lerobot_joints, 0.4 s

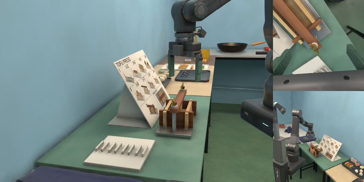R joints -9 23 96 -1 62 -20, 479 2 226, -1 -1 -100, -50 87 -1, 110. Torso joints 491. Base. Camera 826 928 438, -18 -95 -26, -98 19 -3
{"j1.pos": -9.5, "j2.pos": 23.2, "j3.pos": 95.7, "j4.pos": -0.6, "j5.pos": 61.7, "j6.pos": -20.0, "grip.pos": 100, "t1.pos": 490.7, "forward.pos": 0.0, "left.pos": 0.0, "turn_left.pos": 0.0}

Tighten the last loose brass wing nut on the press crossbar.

{"done": true}
